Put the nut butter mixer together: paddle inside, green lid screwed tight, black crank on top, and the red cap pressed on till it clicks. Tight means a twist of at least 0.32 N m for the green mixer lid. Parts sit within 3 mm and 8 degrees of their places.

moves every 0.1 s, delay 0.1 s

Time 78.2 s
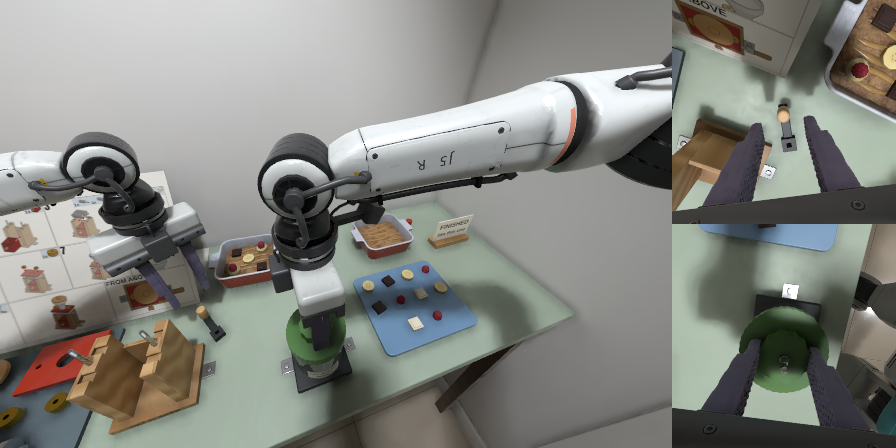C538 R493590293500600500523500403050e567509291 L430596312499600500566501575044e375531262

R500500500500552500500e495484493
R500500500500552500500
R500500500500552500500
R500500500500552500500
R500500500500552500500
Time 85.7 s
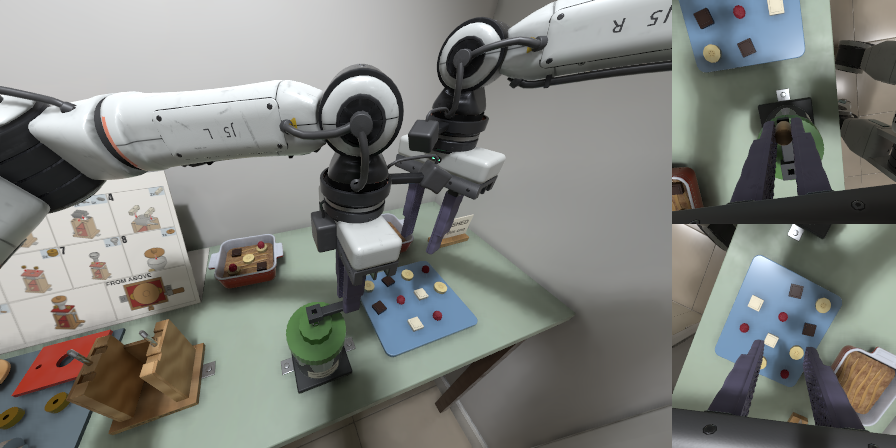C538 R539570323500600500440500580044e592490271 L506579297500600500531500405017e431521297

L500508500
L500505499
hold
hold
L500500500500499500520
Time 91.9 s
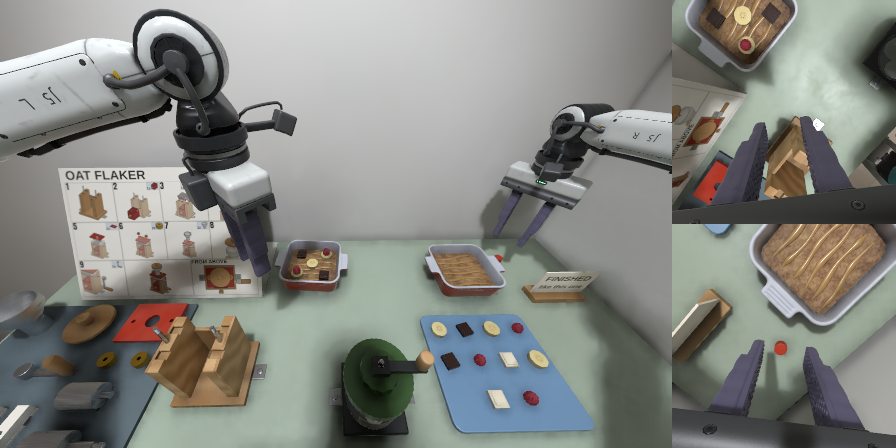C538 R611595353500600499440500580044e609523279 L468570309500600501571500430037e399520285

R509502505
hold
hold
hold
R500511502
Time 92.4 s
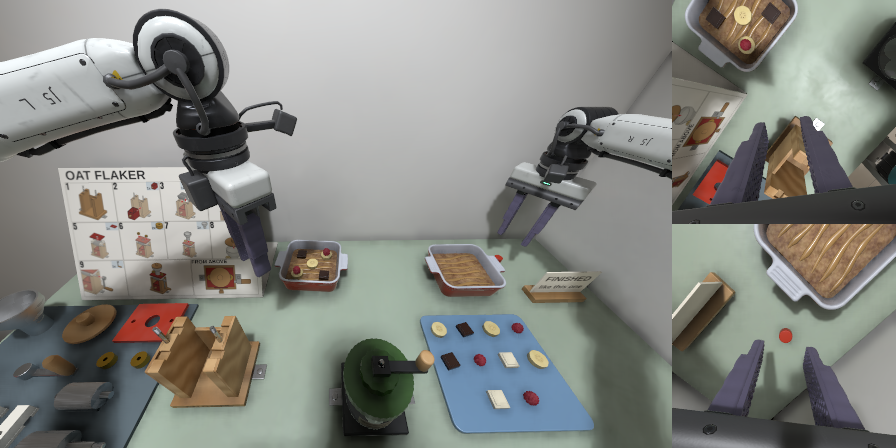C538 R613596355500600500440500580044e608524280 L468570309500600500571500430037e400520285

R500524503
R500535502
R500538501
R500532501
R500523501
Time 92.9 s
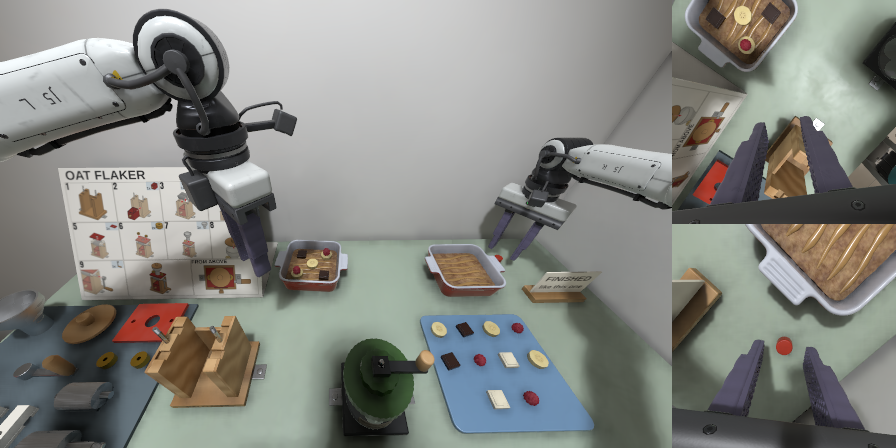C538 R614611355500600500440500580044e608530281 L468570309500600500571500430037e400520285

R499514500
R500508500500500500460
R500503500500500500460
R500502500500500500460
hold
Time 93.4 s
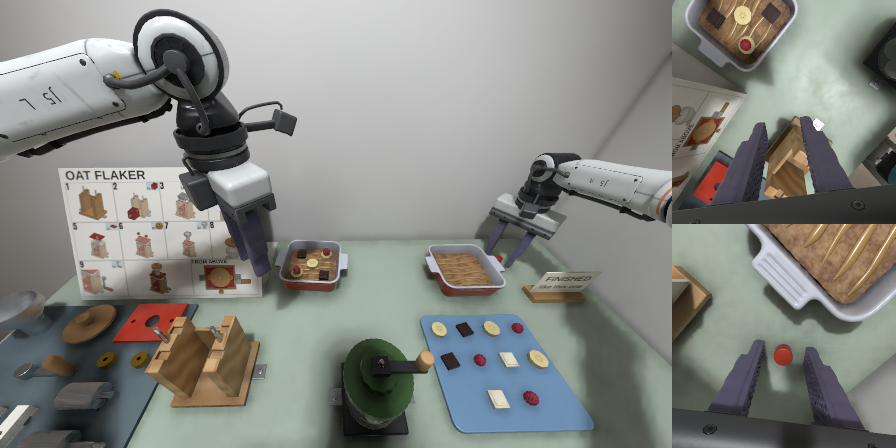C538 R613617356500600500440500580040e607534282 L468570309500600500571500430037e400520285

R500500500500500500460
hold
hold
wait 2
R500488500
R500475499
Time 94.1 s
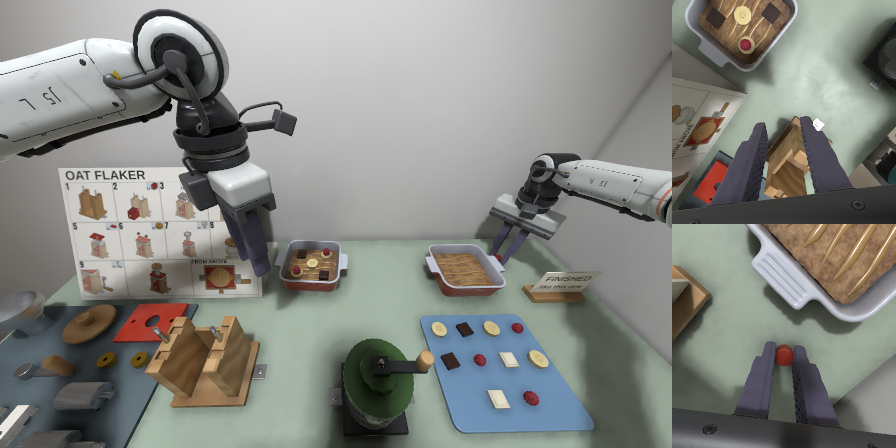C538 R613617356500600500440500580019e607534282 L468570309500600500571500430037e400520285

R496464496
R489460491500501501500e508473489
R479465483500502500500
R470475475499502500500
R463483469499503500500
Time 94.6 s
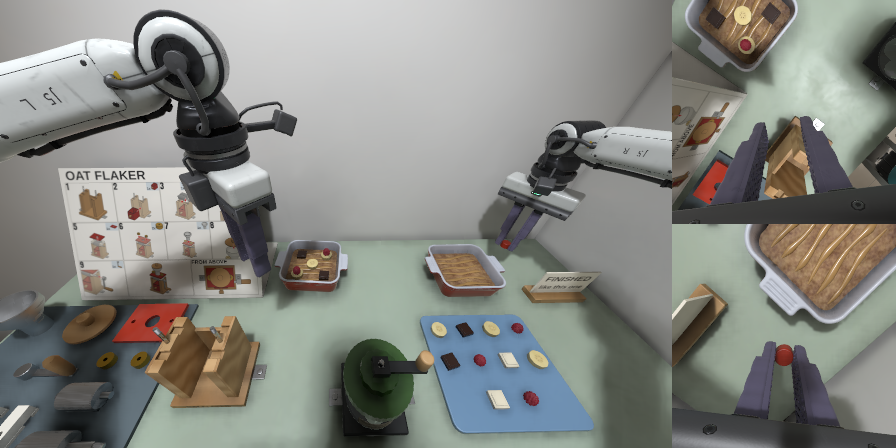C538 R608599352500600501441499581019e611523277 L468570309500600500571500430037e400520285

R459486466499503501500e517492479
R458487466499503501500
R458487466499504501500
R457486466499504501500
R456487466499503501500
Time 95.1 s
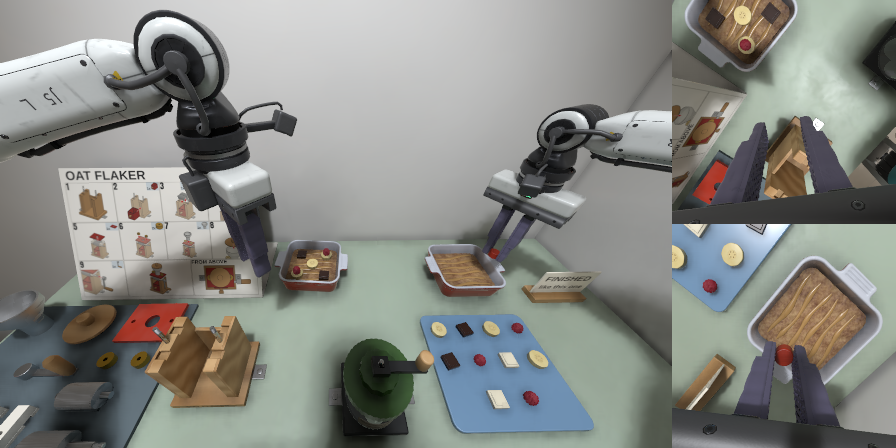C538 R587591334500600501446500584019e619516266 L468570309500600500571500430037e399520285

R457487466499503501500
R457487466499503500500
R456487466499503500500e492484500
R456487466499503501500e489482501
R457487466499503501500
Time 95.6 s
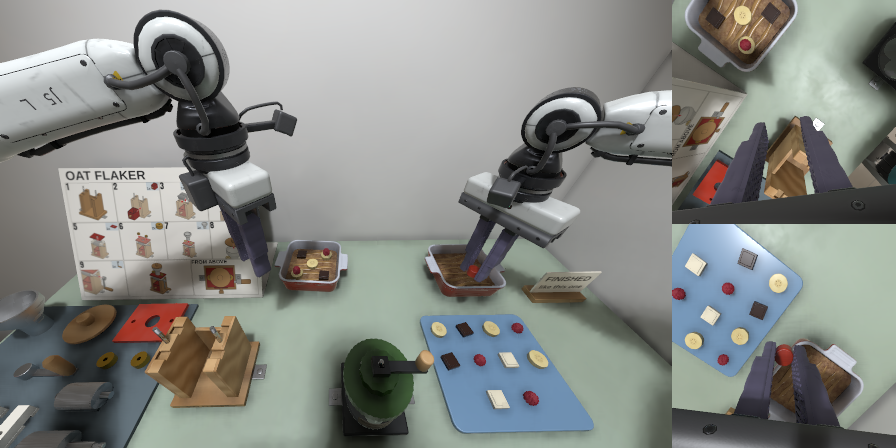C538 R564584315501600501451500587019e618509264 L468570309500600500571500430037e400520285

R457487466499503501500
R457486466500503501500
R456486466500504501500
R456487466499503501500e472474504
R457487467499503501500e467471502
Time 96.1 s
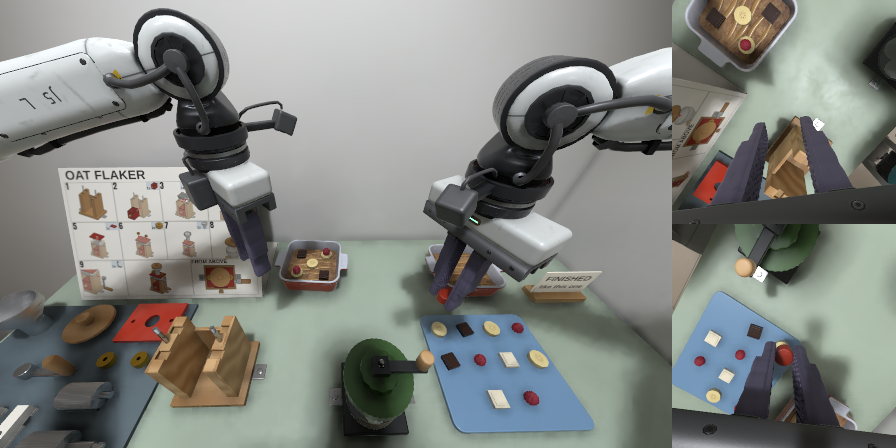C538 R541576296500600501457499590019e609499266 L468570309500600500571500430037e400520285

R457487467499503501500
R459487468499503501500
R468490475499502501500
R478494484500502501500
R489497492
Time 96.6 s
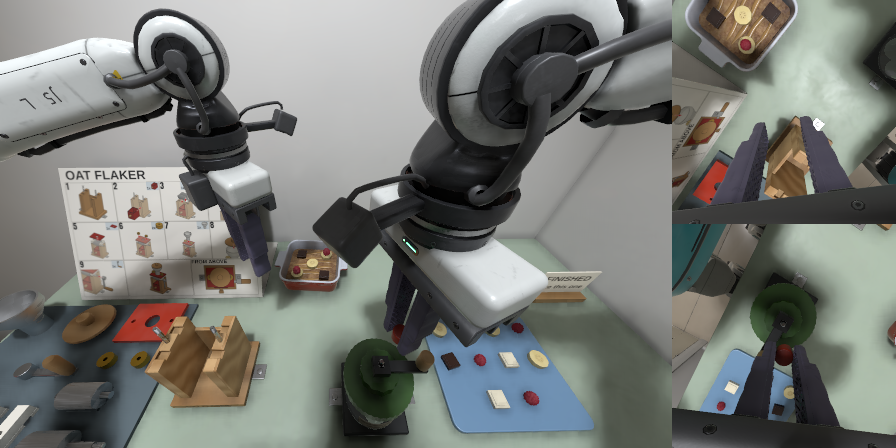C538 R520570279501600501461500592019e592486267 L468570309500600500571500430037e400520285

hold
hold
hold
R499512501
R498524501
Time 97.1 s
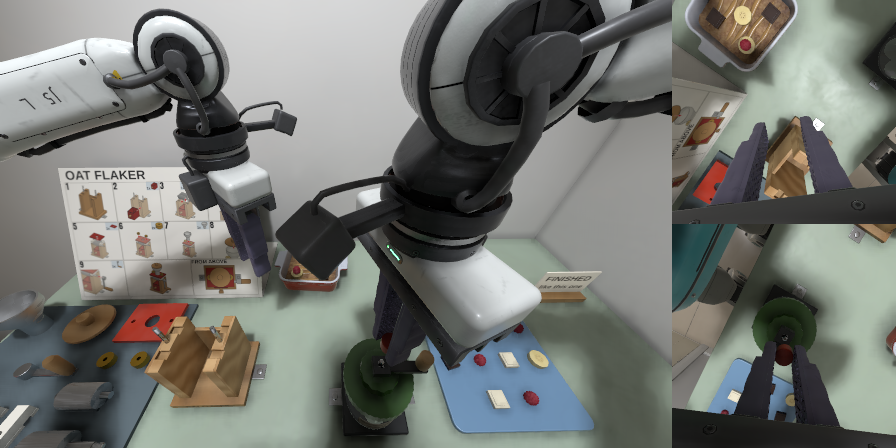C538 R517569277500600501463499593019e590485267 L468570309500600500571500430037e400520285

R499528501
R500525500
R500518500
R500510500
R500504500
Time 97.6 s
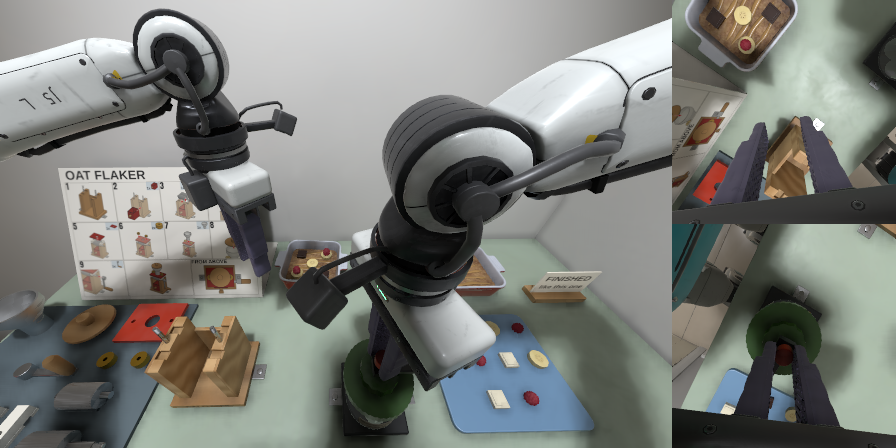C538 R516581277500600500463500593019e587488271 L468570309500600500571500430037e400520285

hold
hold
R500504500
R500508500
R500511500
R501513500
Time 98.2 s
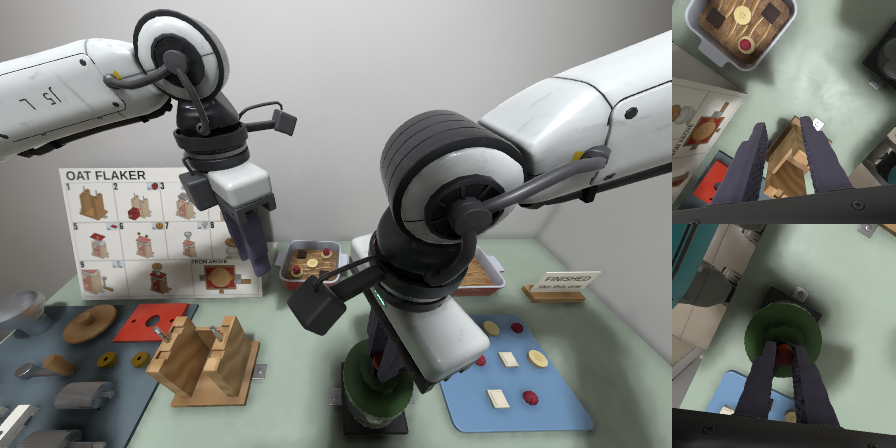C538 R516583278500600501463499593019e586488272 L468570309500600501571501430037e400520285

R501513500
hold
R501510500
R501507500
R500501500
R500496500
R500494500
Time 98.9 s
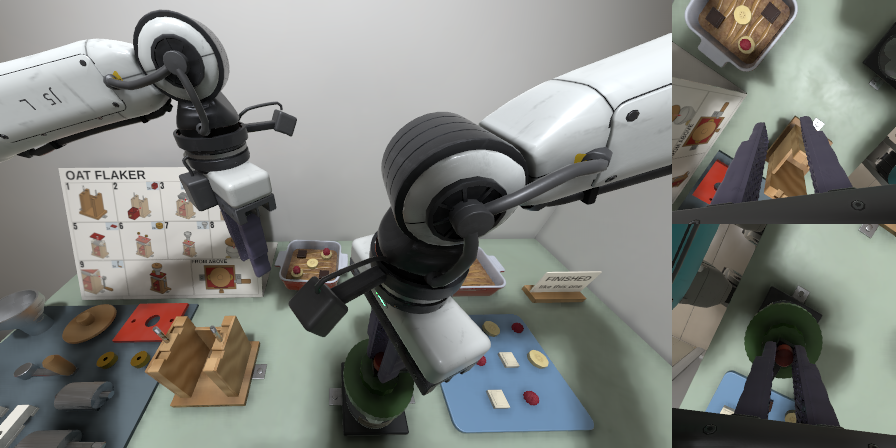C538 R516583277500600501463499593019e586488272 L468570309500600500571500430037e400520285

R500493500
hold
R500498501
hold
hold
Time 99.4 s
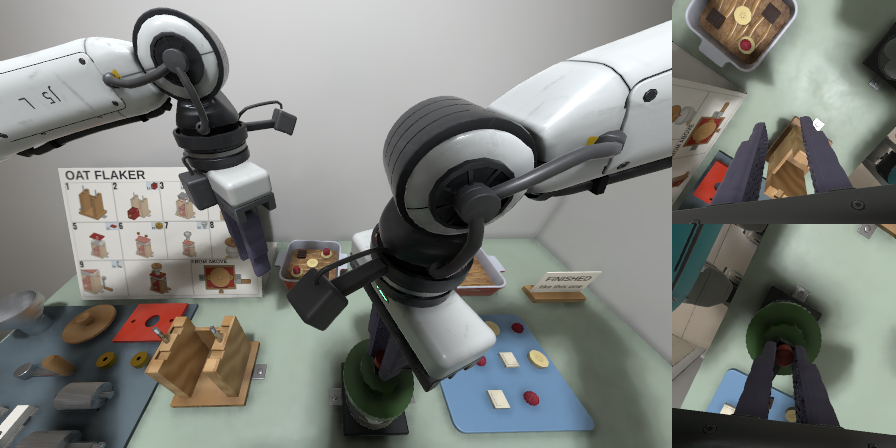C538 R517581277500600501463499593019e587487271 L468570309500600500571500430037e400520285

R500503500
R500506500
R500506500
R500503500500500500512
hold
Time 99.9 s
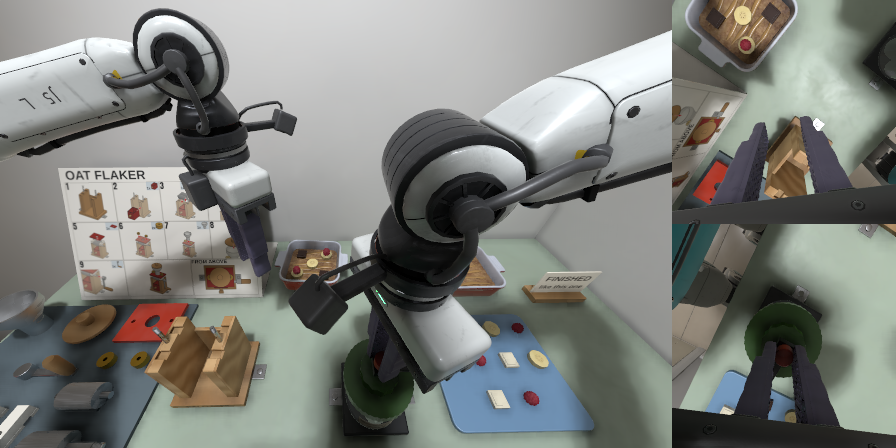C538 R517583277500600500463499593019e586488272 L468570309500600500571500430037e400520285

hold
hold
hold
hold
R500498500
R501487500
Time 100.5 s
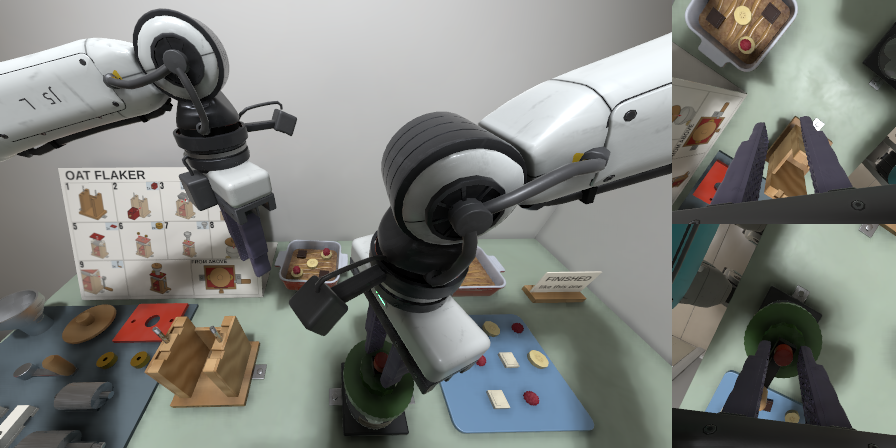C538 R517583277500600500463499593031e586488272 L468570309500600500571500430037e400520285

R502476502
R509470507
R518469513
R527471518
R532475522
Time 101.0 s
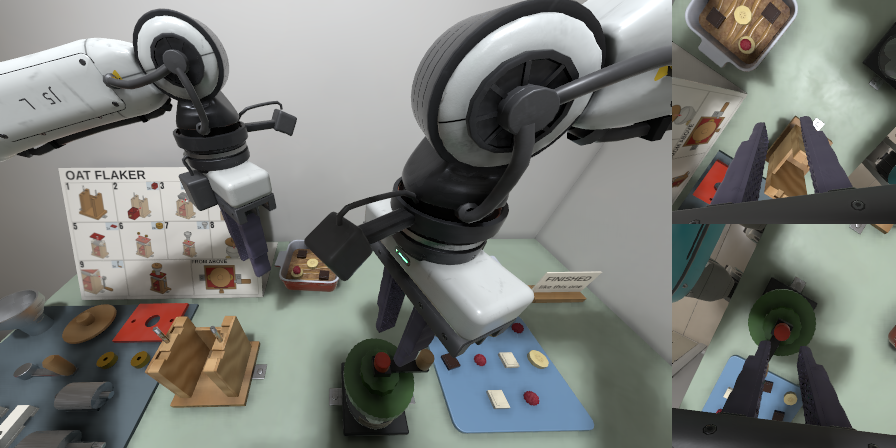C538 R521570281499600501463499593031e593487267 L468570309500600500571500430037e400520285

R533478523
R530480522
R523484516500500499500
R514490510
R507496505
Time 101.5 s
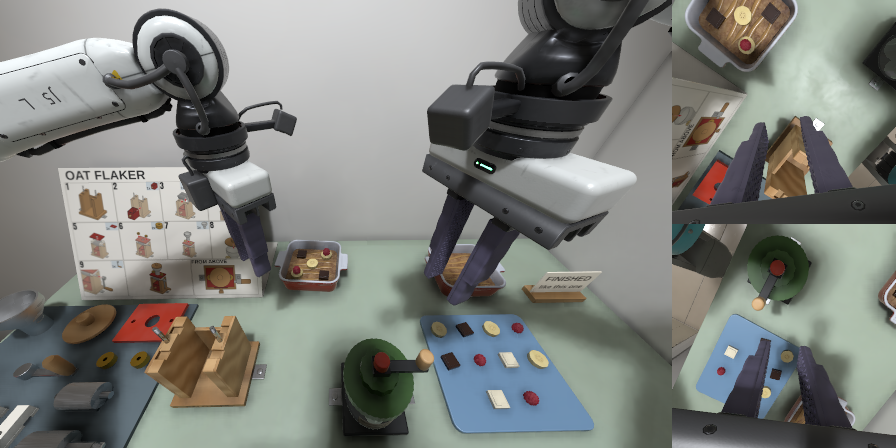C538 R537558292499600500462500593031e606492261 L468570309500600500571500430037e399520285

R502499502
hold
hold
hold
hold
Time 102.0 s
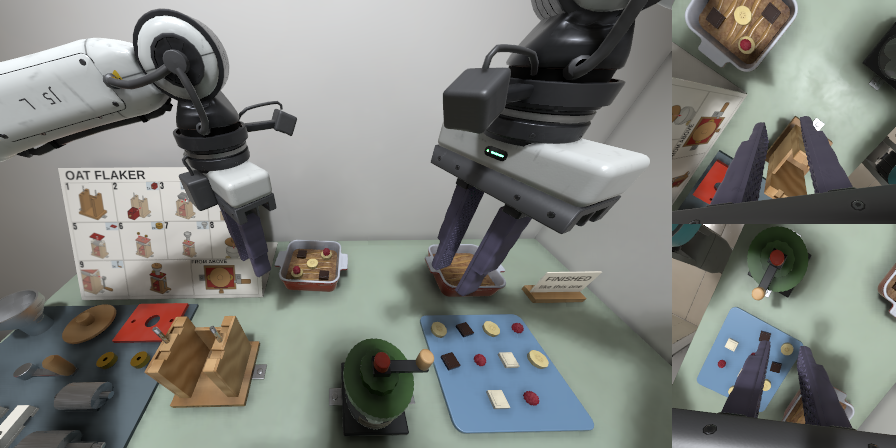C538 R538557293500600500462500593031e606492261 L468570309500600500571500430037e400520285

hold
hold
hold
hold
hold
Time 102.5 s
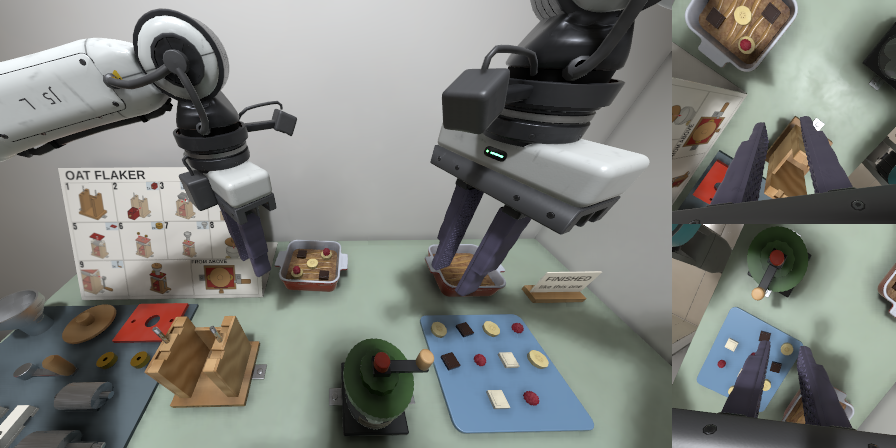C538 R538557293500600500462500593031e606492261 L468570309500600500571500430037e400520285

hold
hold
hold
hold
hold
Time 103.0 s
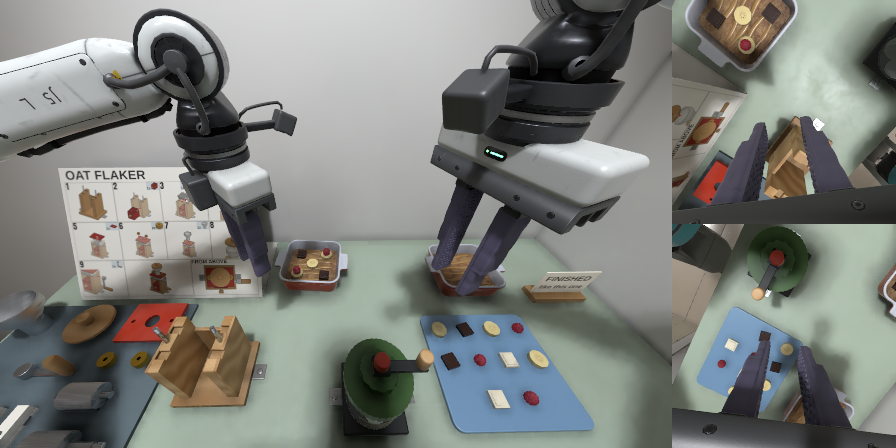C538 R538557293500600500462500593031e606492261 L468570309500600500571500430037e400520285

done
